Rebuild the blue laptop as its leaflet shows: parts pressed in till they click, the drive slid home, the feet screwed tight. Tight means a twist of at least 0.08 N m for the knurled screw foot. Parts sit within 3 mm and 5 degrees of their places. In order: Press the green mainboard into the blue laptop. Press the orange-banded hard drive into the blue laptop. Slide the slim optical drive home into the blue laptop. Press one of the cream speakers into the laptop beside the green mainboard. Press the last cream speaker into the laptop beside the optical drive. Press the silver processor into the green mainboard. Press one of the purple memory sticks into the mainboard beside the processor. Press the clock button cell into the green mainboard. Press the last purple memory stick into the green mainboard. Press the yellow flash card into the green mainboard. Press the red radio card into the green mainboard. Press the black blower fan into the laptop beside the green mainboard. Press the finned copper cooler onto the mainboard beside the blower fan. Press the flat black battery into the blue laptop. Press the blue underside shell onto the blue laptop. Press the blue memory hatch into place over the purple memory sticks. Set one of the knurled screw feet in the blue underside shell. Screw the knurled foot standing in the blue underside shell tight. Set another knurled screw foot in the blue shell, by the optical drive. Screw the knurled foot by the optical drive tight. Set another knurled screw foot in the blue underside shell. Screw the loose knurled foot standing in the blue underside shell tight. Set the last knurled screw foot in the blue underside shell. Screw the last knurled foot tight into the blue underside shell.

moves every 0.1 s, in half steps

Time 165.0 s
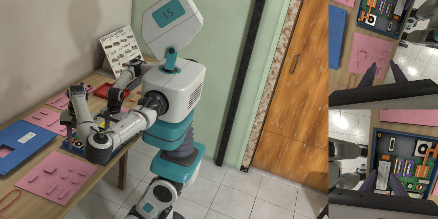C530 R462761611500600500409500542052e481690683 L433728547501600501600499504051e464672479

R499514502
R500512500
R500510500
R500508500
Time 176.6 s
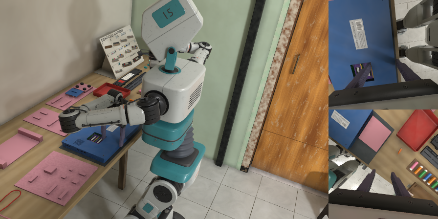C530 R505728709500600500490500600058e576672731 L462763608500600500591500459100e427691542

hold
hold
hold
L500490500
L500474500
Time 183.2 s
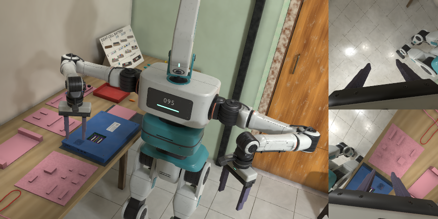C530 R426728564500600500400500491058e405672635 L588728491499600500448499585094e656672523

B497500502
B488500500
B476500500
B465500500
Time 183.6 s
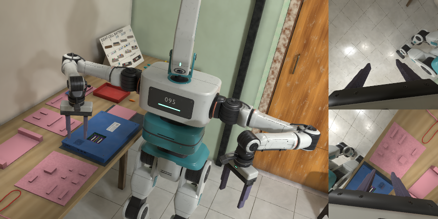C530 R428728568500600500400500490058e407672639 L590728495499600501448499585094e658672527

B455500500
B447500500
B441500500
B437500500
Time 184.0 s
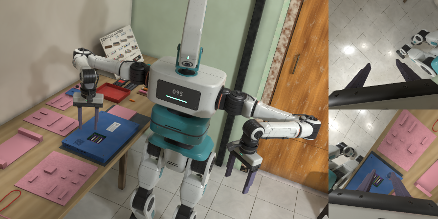C530 R437728589500600500400500490058e416672660 L600728516499600500448499585094e667672548

B436500500
B437500500
B439500500
B444500500
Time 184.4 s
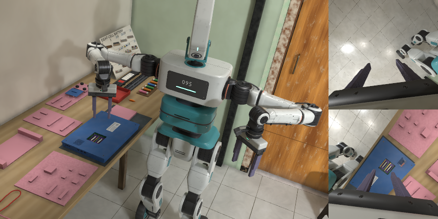C530 R449728614500600500400500490058e427672685 L611728542499600500448499585094e679672573

B452500500
B461500499
L499502498 B471500499
B483500500
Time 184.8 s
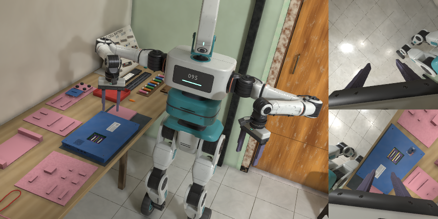C530 R456728631500600500400500491058e435672702 L618728558499600500448499585094e686672590

B494500499
B500500489
B501500471
R499500502 L498500501500502500500 B500500454
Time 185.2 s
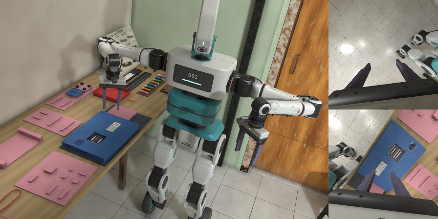C530 R456728636500600500400500494058e437672708 L615728557499600500451499587094e684672586

R499500504 B499500444
L498500499 B499500441
B500500444
B500500455
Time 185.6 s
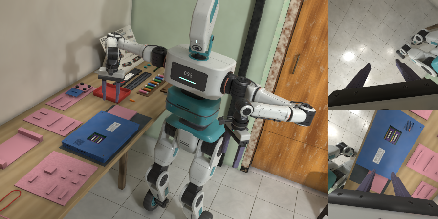C530 R452728657500600500401500512058e447672731 L595728551499600500468499595094e668672568

B500500472
L502500501
R501500498 L504500501
hold
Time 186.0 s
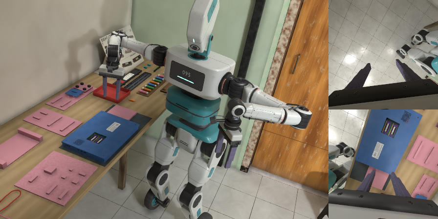C530 R452728663500600500401500517058e450672737 L590728550499600500473499596094e663672563

hold
R500500500
hold
hold
R489500511500494500500
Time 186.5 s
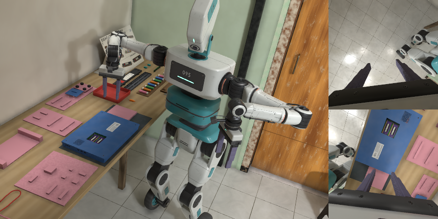C530 R452728663500600500401500516058e450672737 L590728550499600500473499596094e663672563

R476500527500486500464
R461500543500476500500
R448500554500468500500
R432500568500460500500
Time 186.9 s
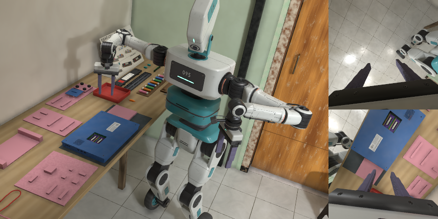C530 R442728673500600500400500496043e456671745 L590728550499600500473499596094e663672563

R420500582500452500500
R416500589499448502500
R415500591501448502500e533498530
R413502590501446502500e522506518
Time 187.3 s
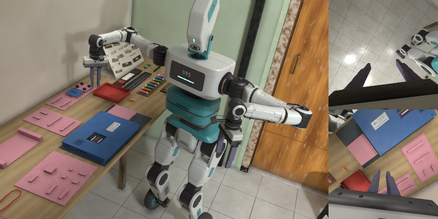C530 R424728692500600499409500459022e465670754 L590728550499600500473499596094e663672563

R411506590499446502500
R413510590501448502500
R413516590502448501500
R414526586502448501500
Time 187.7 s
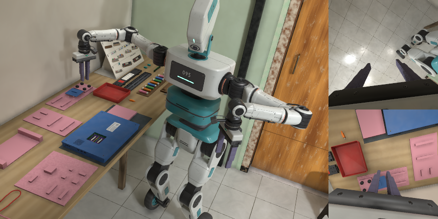C530 R405731712501600499432500427022e467670755 L590728550499600500473499596094e663672563

R417538583501450502500
R426550575501454502500
R434562567501460502500
R449570548501468502500
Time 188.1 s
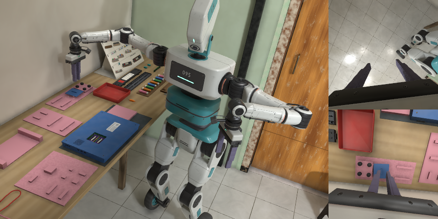C530 R390743729501600499459500409022e462670750 L590728550499600500473499596094e663672563

R467574530501478502500
R481568516501488502500
R490556506
R496540501
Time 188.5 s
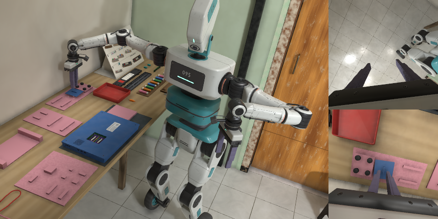C530 R386756732501600500466500406022e458671747 L590728550499600500473499596094e663672563

R498526499
R499514498
R501504498
hold
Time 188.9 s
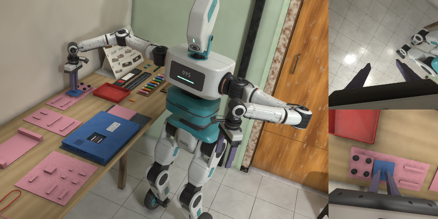C530 R386759732501600500466500406022e457672746 L590728550499600500473499596094e663672563

hold
hold
R501506498
R503512497499498502500
R503518497
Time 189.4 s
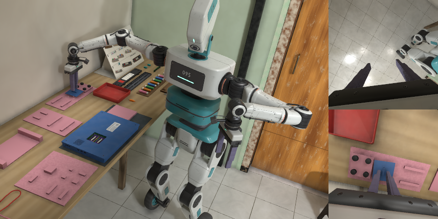C530 R386760731500600500466500406022e457672746 L590728550499600500473499596094e663672563

R502518501
R500516500
R500512500
R500508500
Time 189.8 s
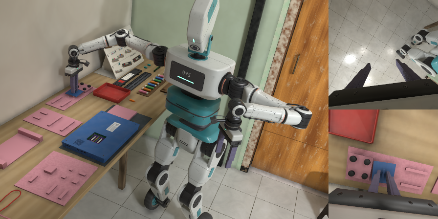C530 R386763731500600500467500406022e457672746 L590728550499600500473499596094e663672563

R500504500500500500479
hold
hold
hold
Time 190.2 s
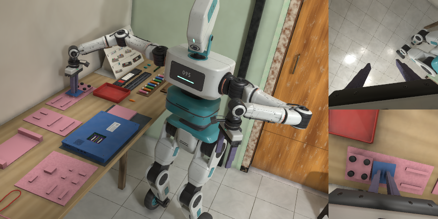C530 R386764731500600500467500406012e456672745 L590728550499600500473499596094e663672563

hold
hold
R500496500
R500482500
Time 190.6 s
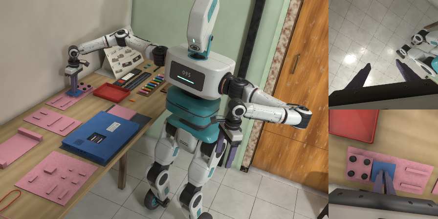C530 R387763732500600500467500406007e457672745 L590728550499600500473499596094e663672563

R501466496500502500500
R509452482500508500500e514498516
R519446462500516500500e514500518
R534462430500528500500e511500513
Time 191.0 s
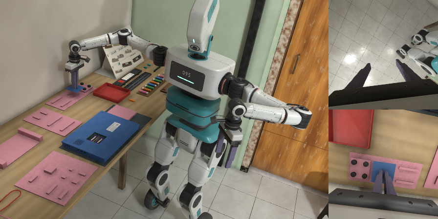C530 R389753725499600500458499409007e460671749 L590728550499600500473499596094e663672563

R545486403501538498500
R553498388501544498500
R555500382499546498500
R554500384498548499500
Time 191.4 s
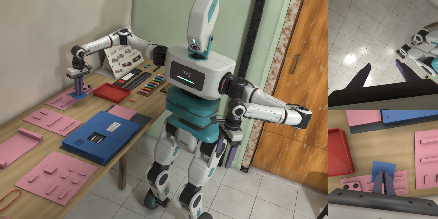C530 R401752701499600501431500428007e459671748 L590728550499600500473499596094e663672563

R554500384498548499500
R554502384498548499500
R554500384499546498500
R554500384499546498500
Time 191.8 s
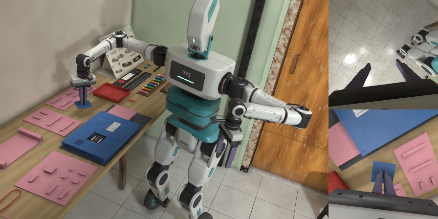C530 R412752675500600501410500456007e452673740 L590728550499600500473499596094e663672563

R554500384498548499500
R554500386500548500500
R552500386500546500500e460512421
R553500384498546499500e464508413
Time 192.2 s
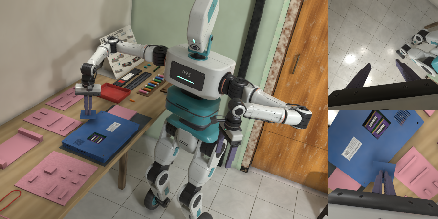C530 R424752650500600501400500490007e443677724 L590728550499600500473499596094e663672563

R553498384498548499500e469506409
R553500388498546499500e476512406
R550500393498544501500e483514402
R545502404499538502500e490510408
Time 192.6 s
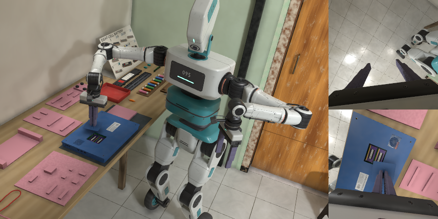C530 R435752626500600500403500524007e437679703 L590728550499600500473499596094e663672563

R539502419498534499500
R530506436498528499500
R522510450498520499500
R514518473
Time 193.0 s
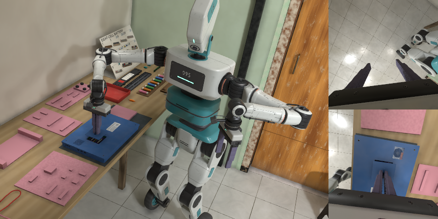C530 R441754613500600500409500541007e437681688 L590728550499600500473499596094e663672563

R504520493
R499514502
hold
R500500500500502500500
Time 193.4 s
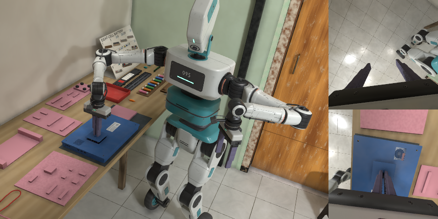C530 R442757613500600500409500541007e437682687 L590728550499600500473499596094e663672563

hold
R500498500500500500500
hold
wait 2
R499506498 Le501488502
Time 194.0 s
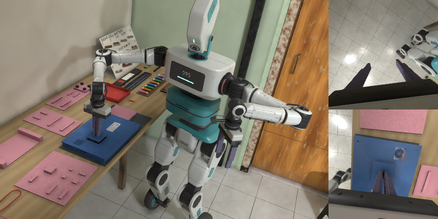C530 R442756613500600500409500542007e437682687 L590728550499600500473499596094e663672563

R497510497502498501500
R496512499
R500514500500500500500
R500510500
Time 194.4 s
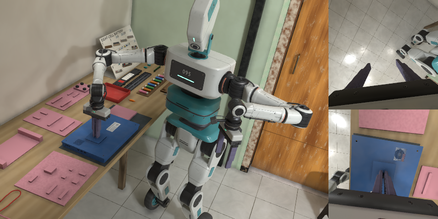C530 R441759612500600500409500541007e438682686 L590728550499600500473499596094e664671563

R500508500
hold
R498506499
hold
